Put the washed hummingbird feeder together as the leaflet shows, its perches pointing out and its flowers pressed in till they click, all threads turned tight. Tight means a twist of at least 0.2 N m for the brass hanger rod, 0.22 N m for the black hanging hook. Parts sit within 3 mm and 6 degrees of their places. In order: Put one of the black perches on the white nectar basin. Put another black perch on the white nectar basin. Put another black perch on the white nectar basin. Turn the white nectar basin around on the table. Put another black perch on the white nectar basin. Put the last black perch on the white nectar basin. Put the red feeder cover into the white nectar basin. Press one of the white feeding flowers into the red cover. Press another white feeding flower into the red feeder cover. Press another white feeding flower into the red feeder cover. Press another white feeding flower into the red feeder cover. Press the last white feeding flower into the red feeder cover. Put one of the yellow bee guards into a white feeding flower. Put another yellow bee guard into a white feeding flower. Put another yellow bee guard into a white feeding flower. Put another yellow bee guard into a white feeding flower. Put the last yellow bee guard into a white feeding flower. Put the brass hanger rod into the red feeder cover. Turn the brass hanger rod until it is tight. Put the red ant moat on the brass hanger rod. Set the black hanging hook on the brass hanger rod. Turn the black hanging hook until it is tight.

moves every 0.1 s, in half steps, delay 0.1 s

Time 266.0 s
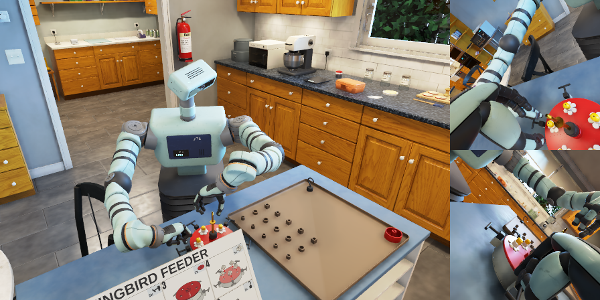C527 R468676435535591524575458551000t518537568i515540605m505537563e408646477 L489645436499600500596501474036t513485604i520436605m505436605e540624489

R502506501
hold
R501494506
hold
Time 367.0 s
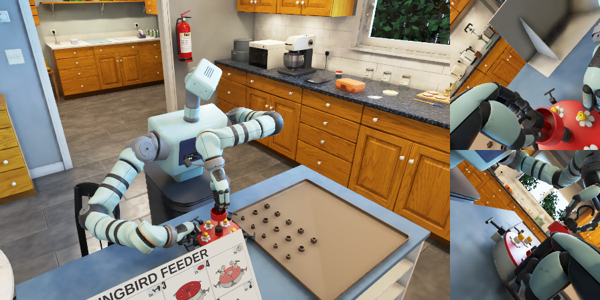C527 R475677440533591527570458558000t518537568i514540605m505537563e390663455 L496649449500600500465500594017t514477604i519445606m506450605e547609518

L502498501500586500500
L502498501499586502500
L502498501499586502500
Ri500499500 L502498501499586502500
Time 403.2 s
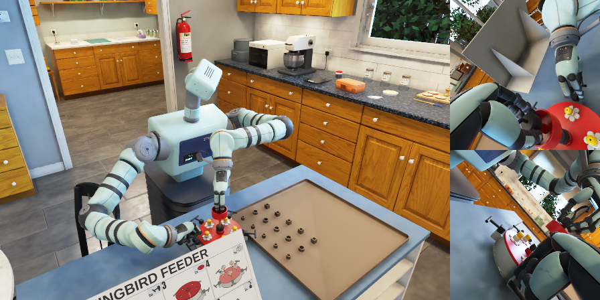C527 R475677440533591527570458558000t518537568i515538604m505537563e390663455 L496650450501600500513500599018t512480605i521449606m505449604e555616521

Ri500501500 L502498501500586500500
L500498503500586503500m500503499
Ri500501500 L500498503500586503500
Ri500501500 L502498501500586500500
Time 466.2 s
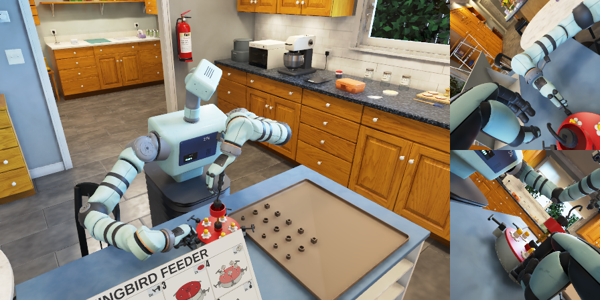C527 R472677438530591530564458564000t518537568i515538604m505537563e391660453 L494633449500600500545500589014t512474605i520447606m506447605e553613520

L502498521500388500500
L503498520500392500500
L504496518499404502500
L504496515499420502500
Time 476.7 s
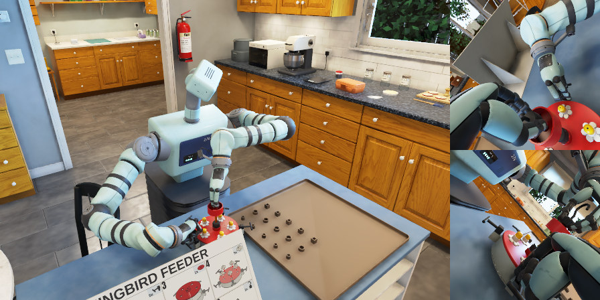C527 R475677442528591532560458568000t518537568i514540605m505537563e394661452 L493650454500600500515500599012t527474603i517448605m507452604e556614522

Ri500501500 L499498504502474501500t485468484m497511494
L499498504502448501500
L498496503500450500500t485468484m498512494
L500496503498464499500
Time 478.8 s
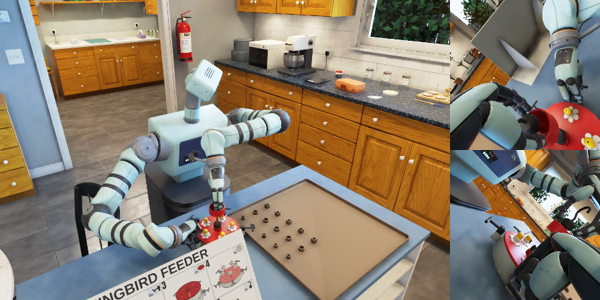C527 R475677442528591532560458568000t518537568i514540605m505537563e394661452 L493650454500600500479500598039t513487604i519435605m506435605e550605520

hold
L503498502500480500500
L506498502502460501500
L505496504500458500500
L502496504498464499500
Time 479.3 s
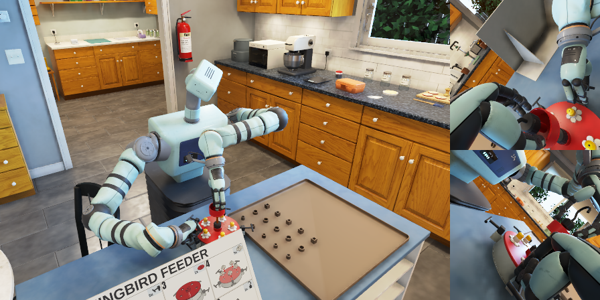C527 R475677442528591532560458568000t518537568i514540605m505537563e394661452 L494650454500600500457500590039t513487604i520435605m505435605e544600520

L500496503500480500500
hold
hold
hold
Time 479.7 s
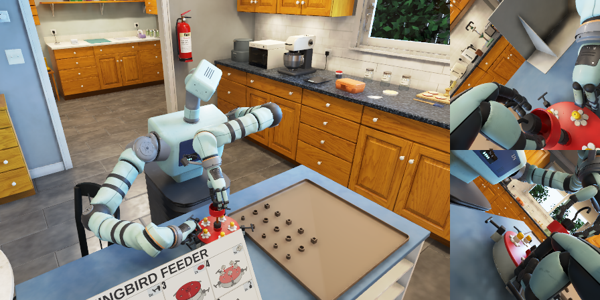C527 R475677442528591532560458568000t518537568i514540605m505537563e394661452 L494650454500600500449499586039t513487604i520435605m505435605e542598520

hold
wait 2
Ri500501500 Lt500495500i500505500m500505500
hold
Ri500499500 Lt500495500i500505500m500505500
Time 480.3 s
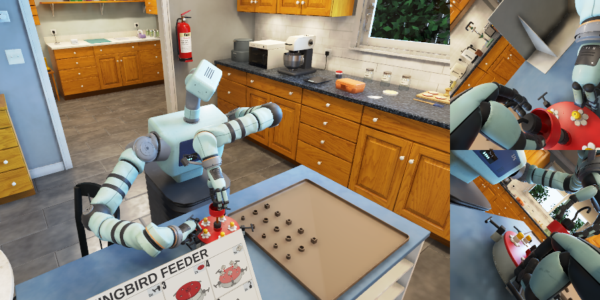C527 R475677442528591532560458568000t518537568i515540604m505537563e394661452 L494650454500600500449499586034t513485605i520438605m505437605e542598520

Ri500500501 Lt500495500i500505500m500505500
Lt500496500i500505500m500505500
Lt500496500i500505500m500505500
Lt500501500i500505500m500505500
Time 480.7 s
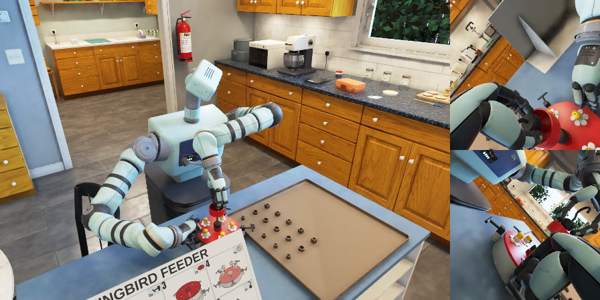C527 R475677442528591532560458568000t518537568i515539604m505537563e394661452 L494650454500600500449499586023t513480605i520444605m505444605e542598520

Lt500501500i500505500m500505500
Lt500498500i500501500m500501500
Lt501482495i499507497m500506497
Ri499502501 Lt503468487i498513494m499512493
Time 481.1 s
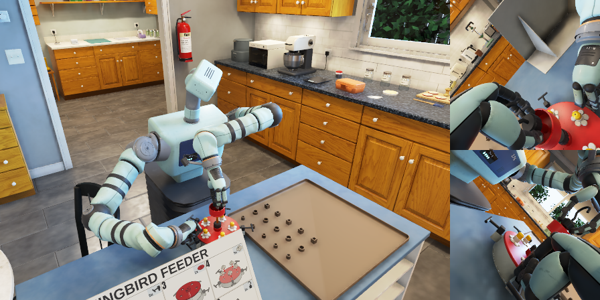C527 R475677442528591532560458568000t518537568i515539604m505537563e394661452 L494650454500600500449499586021t513480605i520447606m505447606e542598520

Lt505460479i497519491m499518490
Ri500501500 Lt505462480i497519492
Lm498518491
Li494519492
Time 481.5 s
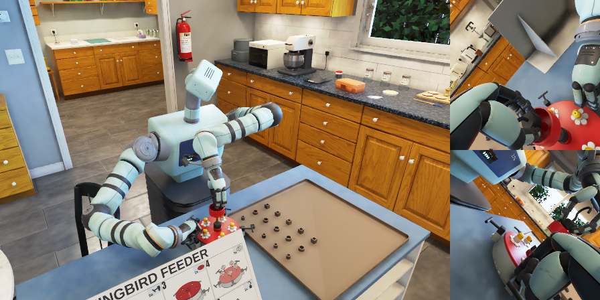C527 R475677442528591532560458568000t518537568i515540604m505537563e394661452 L494650454500600500449499586016t514476604i524448605m508448604e542598520

Ri499502501
Ri499503501
Ri500499500
hold
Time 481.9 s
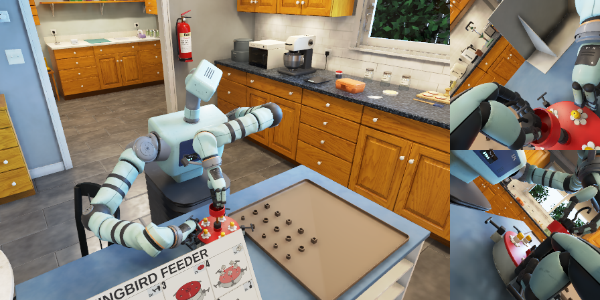C527 R475677442528591532560458568000t518537568i514542605m505537563e394661452 L494650454500600500449499586017t513477604i519447605m508447605e542598520

L502496504500518500500e522524497
L501498506498554499500
L502498504497576500500t503468485i499516494m496516492
L503498502499580502500t501469486m496515493
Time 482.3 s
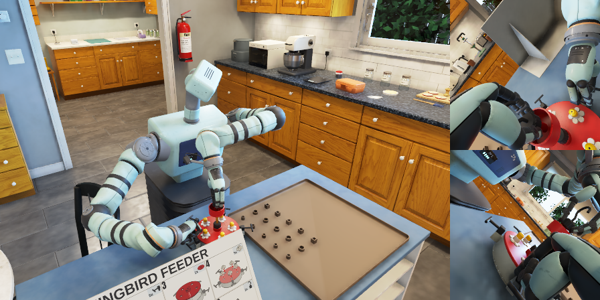C527 R475677442528591532560458568000t518537568i514540605m505537563e394661452 L494650454500600500474500597016t517476604i518447605m508448605e551607521

L500496503500580500500t498466483i498519492m497515492
Ri500501500 L499496504500576500500t496464481i497520492m499515492
L500496503499556502500t494465481i497521491
L500496503499526502500t492467482i498523490
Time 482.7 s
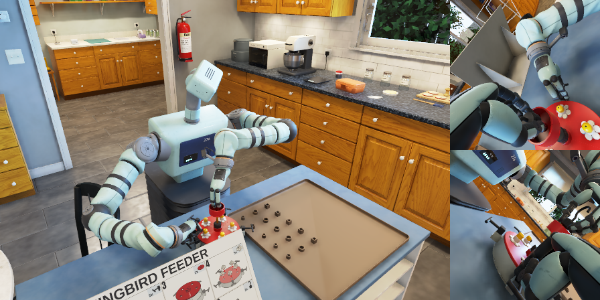C527 R475677442528591532560458568000t518537568i515540604m505537563e394661452 L494650454500600500530500595010t523472603i519446605m500452603e559619522

L499496504500500500500t490473485i499522490m504512493
Ri500501500 L499496504500480500500t487480491i501519493m505510495
L499496504500478500500t487478490i497515494m505513493
Ri500501500 L500496503t488474486i496516493m504517491
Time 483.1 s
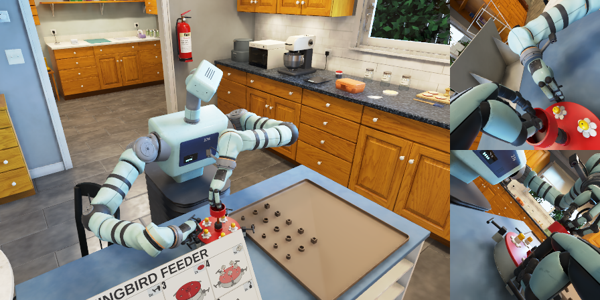C527 R475677442528591532560458568000t518537568i515538604m505537563e394661452 L494650454500600499525501597011t521471603i522449605m503447605e558617522

Lt490469483i496517492m501520489
L502496504t490469483i495516493
L502496504500500500500i496512495m504522487
Lt492470483
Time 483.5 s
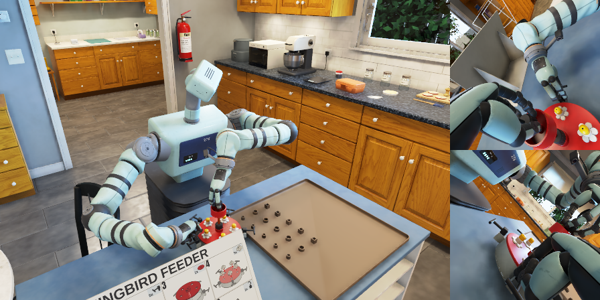C527 R475677442528591532560458568000t518537568i515538604m505537563e394661452 L494650454500600500524500597010t517471603i521452604m501446605e558617522

Ri499501500 Lt492470483i497514494m502521489
hold
Lt491470483i495512495
Ri499502500
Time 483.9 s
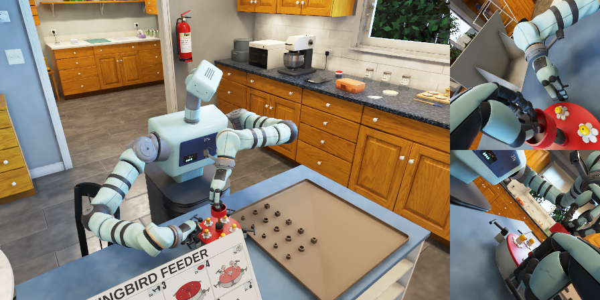C527 R475677442528591532560458568000t518537568i515538604m505537563e394661452 L494650454500600500524500597010t516471603i522453604m504444606e558617522

L499496504500496500500t496478490i497508497m500517493
Ri500501500 L502498504500468500500t503497499i502498501m499506498
L502498504502444501500t505517507i504488504m499491503
L500494503500446500500t503523506i503484503m500486502
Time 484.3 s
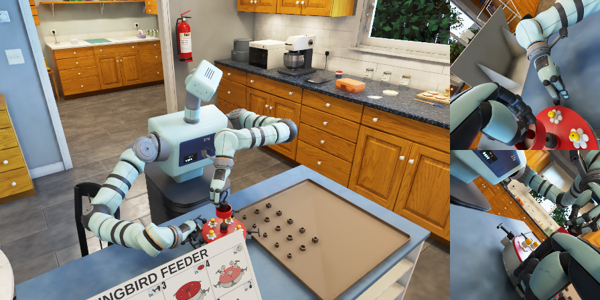C527 R475677442528591532560458568000t517537567i515538604m505537563e394661452 L494651454500600500508500600000t510459598i519458602m505450604e555611521

Ri500503501 L503496502498460499500t503523504i501481502m500480501
L503498502500480500500t501516502i500485501m500482500
L503496502500494500500i499491501m500486499
Ri499501500
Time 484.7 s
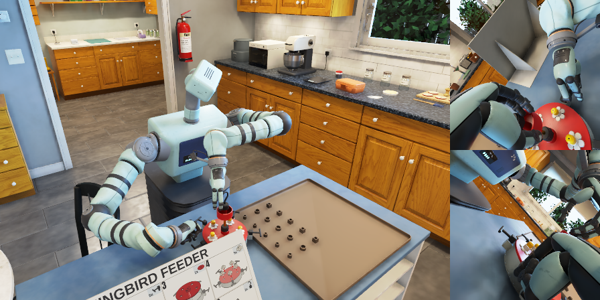C527 R475677442528591532560458568000t517537568i515539604m505537563e394661452 L494650454500600500483500599038t513484604i521438605m505429605e552607521

Li499499500m500497499
Lm500502500
Ri500501500 Lm500506501
Ri500502501 L499498504m500507501
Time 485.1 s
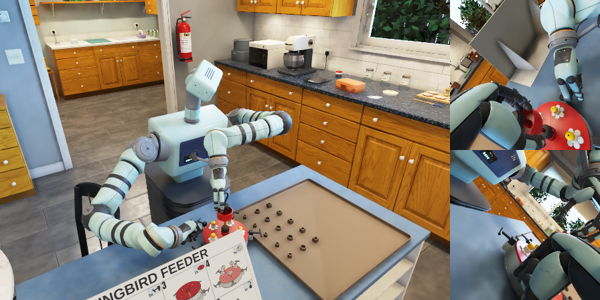C527 R475677442528591532560458568000t517537568i515538604m505537563e394661452 L494650454500600500483500599043t513486605i520436605m505425605e551607521

Lt500503500i500496500m500504500
Ri500501500 Lt500508500i500491500m500496500
Ri500501500 Lt500508500m500493500
hold
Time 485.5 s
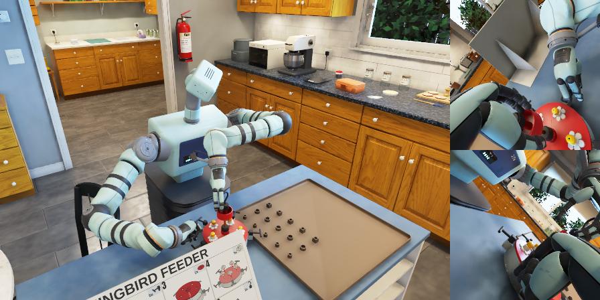C527 R475677442528591532560458568000t518537568i515539604m505537563e394661452 L494650454500600500483500599050t513491605i520430605m505427605e552607521

Lm500499500
L496496502m500502500
L490496500m500503500
L485492496
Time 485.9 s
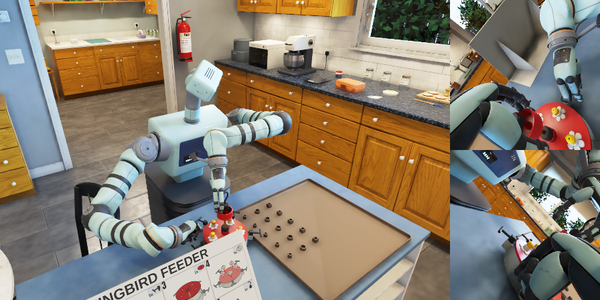C527 R475677442528591532560458568000t518537568i515540604m505537563e394661452 L493650454500600500483500599056t513495605i520427605m505425605e551607520

L484484495
L488470499
L496450502
L500436503
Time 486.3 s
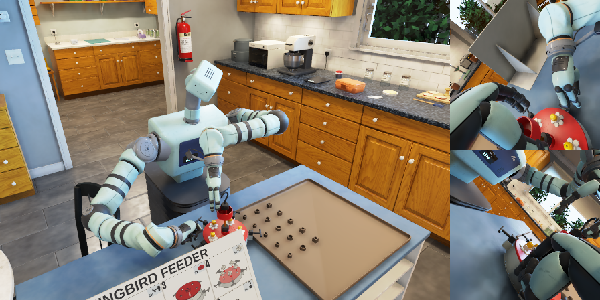C527 R475677442528591532560458568000t518537568i515540604m505537563e394661452 L490644453500600500483500599056t513495605i520427605m505426605e547603520

L506430502
L517444498
L530470493
L538488489
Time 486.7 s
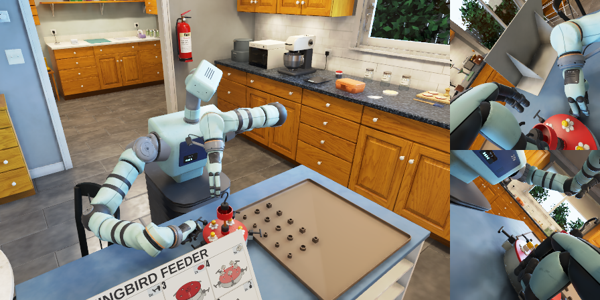C527 R475677442528591532560458568000t518537568i515540604m505537563e394661452 L493633452500600500483500599056t513495605i520427605m505426605e548599522

L541494488
L530496493
hold
hold
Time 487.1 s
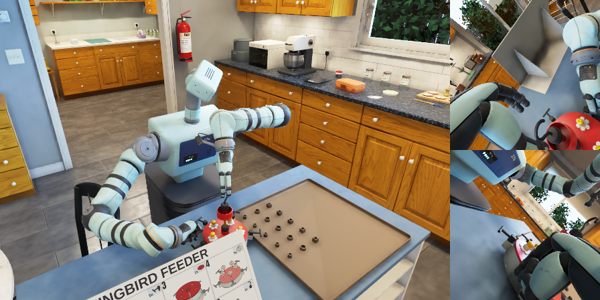C527 R475677442528591532560458568000t518537568i515540604m505537563e394661452 L500633449500600500483500599056t513495605i520427605m505426605e551600523

hold
L500498503500498500500i500501500
R503496502 L502500504500490500500t500495500i500506500m500505500
R504496501 L502502504500482500500
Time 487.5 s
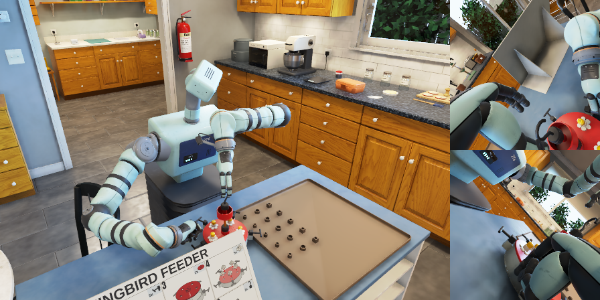C527 R475677442528591532560458568000t518537568i515540604m505537563e394661452 L500633449500600500481500598055t513495605i520427605m505426605e550600523

R506496499500502500500 L501508506500474500500i500505500m500505500
R507498498 L499516504500466500500t500496500i500504500m500505500
R507498498498502499500 L500524503500464500500t500500499i500501500m500501500
R510496497498504499500 L500528503500464500500t500490499i499505500m500505499
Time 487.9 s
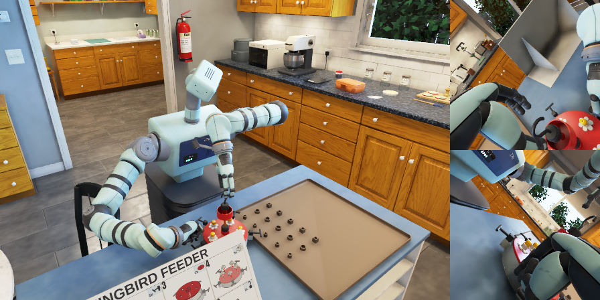C527 R477677441528591532560458567000t518537568i515540604m505537563e395662452 L500636449500600500460500592043t513489605i520434605m505433605e545597522

R510496497 L500532503500464500500t500499500i500501500m500502500
R510496497499502502500 L502532501500464500500t500491499i499505499m500505499
R510496497499502502500 L500530503500466500500t500502500i500499500m500499500
R507496498500502500500 L500526503498468499500m500499500
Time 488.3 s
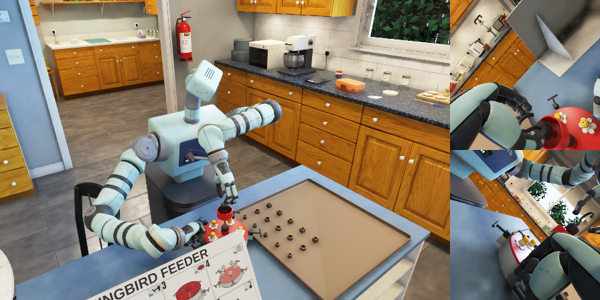C527 R479677440529591531562458566000t518537568i515540604m505537563e397661451 L500644449500600500437499577034t513483604i520438605m505436605e539595520

R506496499500502500500 L500520503498474499500
R506496499500502500500 L499516504500482500500
R506496499 L501512506500488500500i500499500
R504496501498502499500 L502508504500494500500
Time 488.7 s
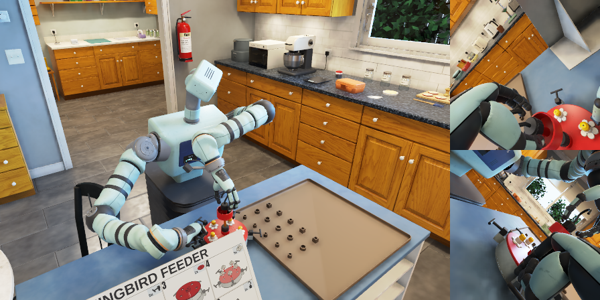C527 R480677439529591531563458565000t518537568i515540604m505537563e398661451 L500649449500600500424500565039t513486604i520435605m505435605e534595518

L500502503
R500498503
hold
Ri499503501
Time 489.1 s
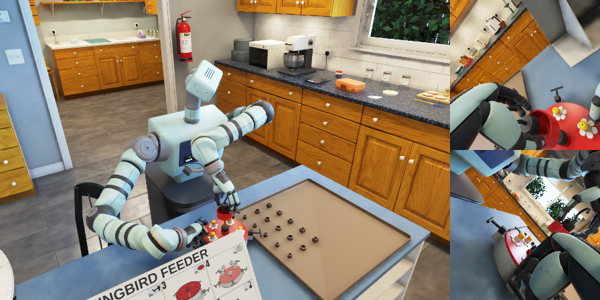C527 R480677439530591530563458565000t518537568i515540604m505537563e398662451 L500650449500600500423500564039t513487604i520435605m505435605e534596518

hold
hold
Ri499502501 L502496504t500495500i500505500m500504500
L502496507
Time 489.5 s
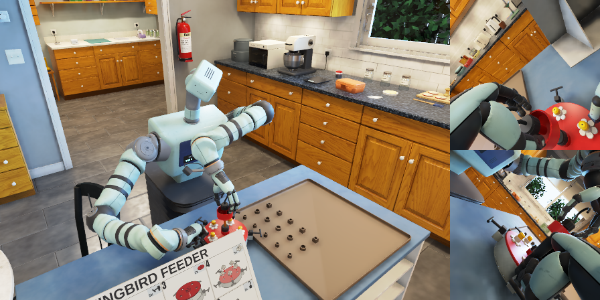C527 R480677439530591530563458565000t518537568i514543605m505537563e398662451 L500650449500600500423500564038t513486604i520436605m505436605e534596518

Ri499500500 Li500505500m500504500
Ri500497499 Lt500496500i500505500m500504500
Ri501496499 Li500504500m500504500
Lt500497500i500505500m500504500
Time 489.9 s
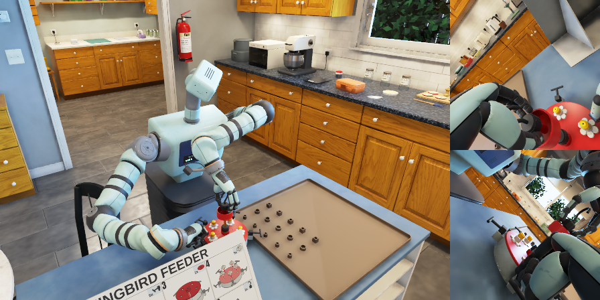C527 R480677439530591530563458565000t518537568i514542605m505537563e398662451 L500650450500600500423500564028t513481604i520442605m505440605e534596518

Ri500497499 Lt500502500i500505500m500504500
Ri500499500 Lt500502500i500505500m500504500
Li500505500m500504500
Ri500501500 Li500505500m500504500
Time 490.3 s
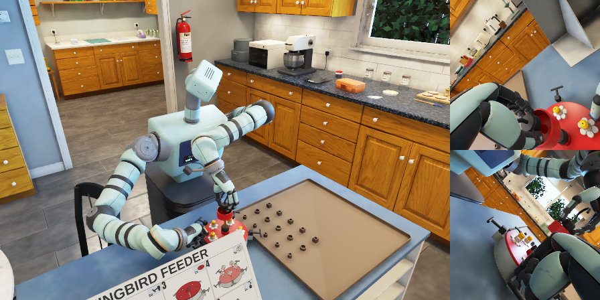C527 R480677439530591530563458565000t518537568i515539604m505537563e398662451 L500650449500600500423500564023t513482604i520447605m505445605e534596518

R500496503 Li500499500m500504500
Lm500505500
Ri500501500 Lt500495500i499504499m500502500
Lt501485497i499510497m500506497
R500496503 Lt501481496i499511497m499507496
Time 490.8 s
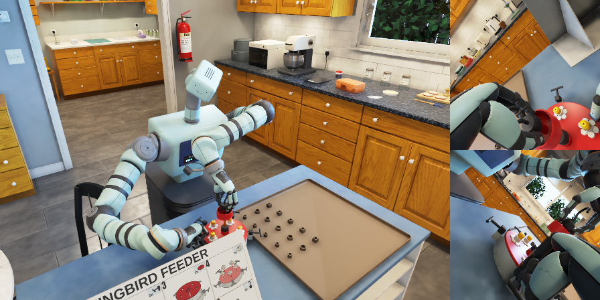C527 R480677439530591530563458565000t517537568i515538604m505537563e398662451 L500650449500600500423500564019t513481604i520449605m506449605e534596518

Lt501479494i498511496m499509495
Lt501479493i498512496m499510495
Lt502477493i497513496m500511495
L500496503500506500500
Ri499502501 L499496504500534500500t501478493i497514495
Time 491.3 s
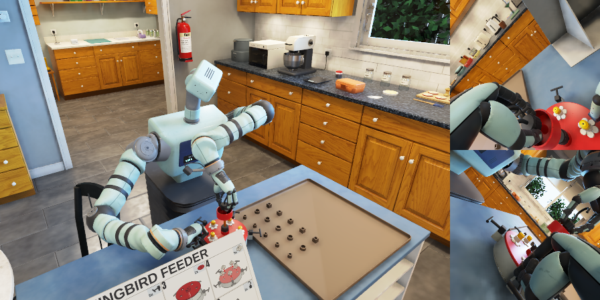C527 R480677439530591530563458565000t517537568i515538604m505537563e398662451 L500650449500600500424500565017t513480604i520450606m506449605e535596519

L499498504500564500500e572542504
Ri499503501 L501498506499578502500t500474491i498516494m499512495
Ri499504501 L501498506499578502500t498471489i498518492m499512494
L499498504500574500500t497468487i497520491
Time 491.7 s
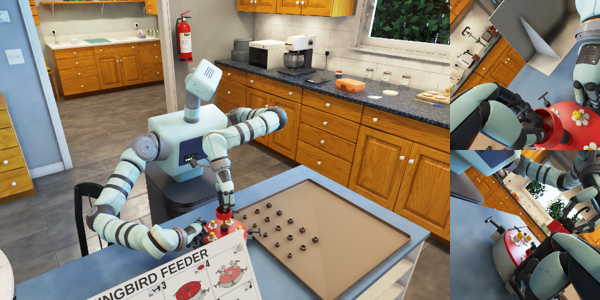C527 R481677439530591530563458565000t518537568i515539604m505537563e398661451 L500650450500600500468500595016t518479604i521449606m506454604e550605521

Ri499504501 L498498503500566500500m499509495
L499496504499540502500
Ri499505501 L501496506500512500500t493471488i495523490m499508496
L499496504500482500500
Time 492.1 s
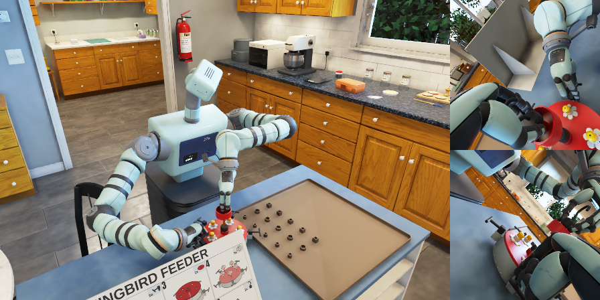C527 R480677439530591530563458565000t518537568i514540604m505537563e398661451 L500650450500600500498500600014t521477604i520447607m505454604e556612522

Ri499505501 L499496502500462500500t491472488
L499496502500464500500
Ri499505501 L499496504500474500500
Ri499505501 L501496506500486500500
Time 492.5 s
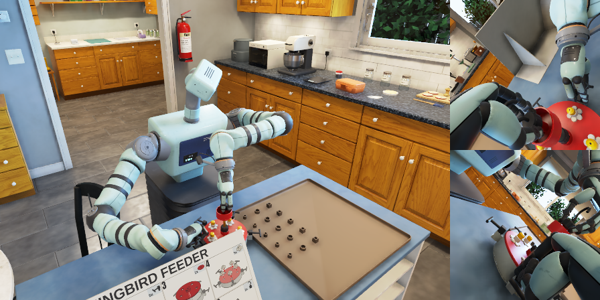C527 R480677438530591530563458565000t518537568i514540605m505537563e398661451 L500650450500600500473500596014t515477604i522448606m504452605e552607521

L502496504t495472488m501511494
Ri499505501
hold
L499496504500496500500t497478492i496517493m500508496
L499496504500474500500t498492498i498506498m500503499
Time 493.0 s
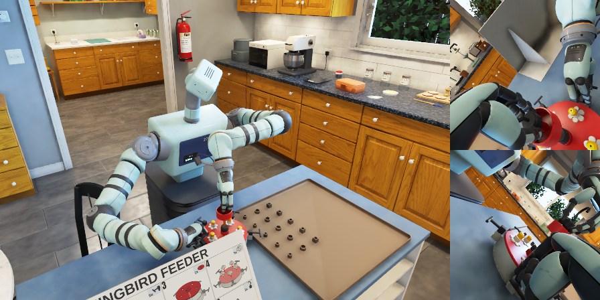C527 R480677439530591530563458565000t518537568i514541605m505537563e398661451 L500650450500600500471500596015t515477604i522448606m505452605e551606521

L500496503500454500500t500501500i499499500m499500500
L499496502500466500500t500501500i499498500m500499500
Lt501501500i499498500m500498500
Ri500501500 Lt501501500i500498500m500498500
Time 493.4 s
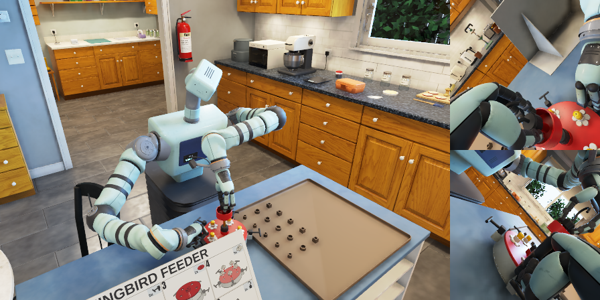C527 R480677439530591530563458565000t518537568i514542605m505537563e398661451 L500650450500600500450500586020t514481604i522446606m504450605e545601520

Ri500499500 Lt500504500i500494500m500493500
Ri500501500 Lt499509500i499489499m500487500
Ri500501500 Lt499510500i499489499m500487500
Ri500499500 Lt499504500i499493499m501491500
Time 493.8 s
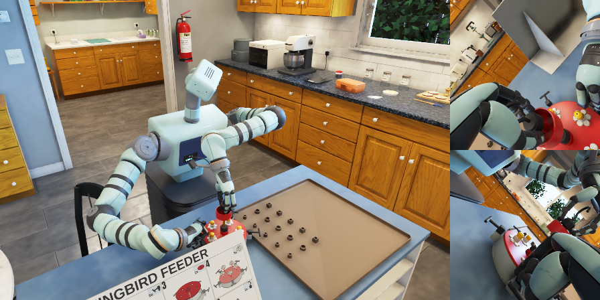C527 R481677439530591530563458565000t518537568i514541605m505537563e398661451 L500650450500600500450500586034t514486605i521438606m505440605e545601520

Lt499499500
Li499500500
Ri500499500
Lt500502500i499498500m500497500
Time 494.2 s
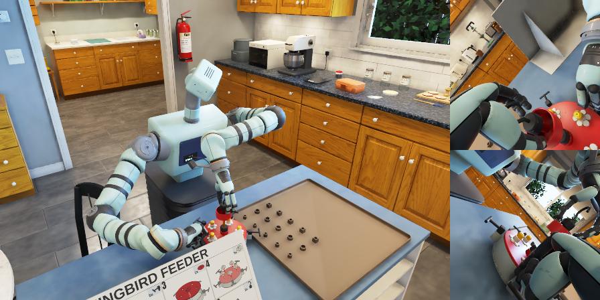C527 R481677439530591530563458565000t518537568i514540605m505537563e398661451 L500650450500600500450500586041t513487605i520434605m505434605e545601520

Lt500505500i500495500m500495500
hold
Ri500501500 Lt500503500
hold
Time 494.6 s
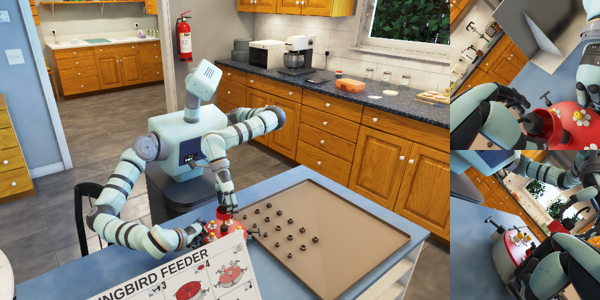C527 R480677439530591530563458565000t518537568i515539604m505537563e398661451 L500650449500600500450500586050t513492605i520429605m506429605e545601520

hold
L500494503
Ri500501500 L499486504
L499476504
Ri500501500 L500466503
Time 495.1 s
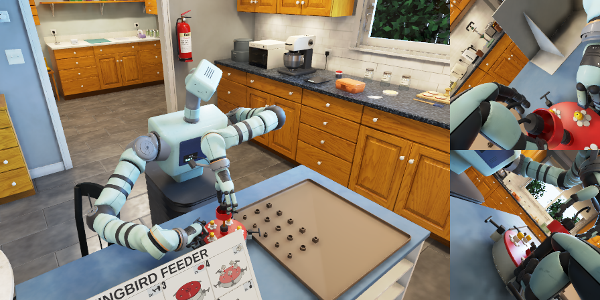C527 R481677438530591530563458565000t517537568i515538604m505537563e398661451 L500649450500600500450500586050t513492605i520429605m506429605e545600520

Ri500501500 L502458504
L499450504
Ri500501500 L499448504
L500448503
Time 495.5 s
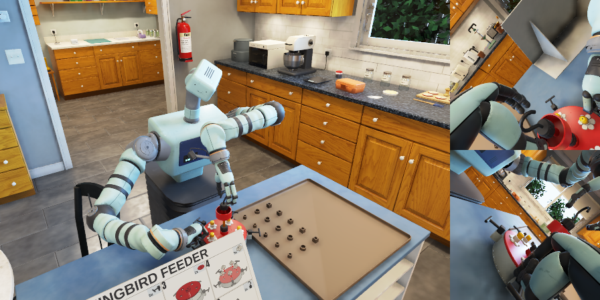C527 R480677439530591530563458565000t517537568i515537604m505537563e398661451 L500638450500600500450500586050t513492605i520429605m506429605e543595522

Ri500501500 L500450503
L502468504
Ri499500500
L500496503
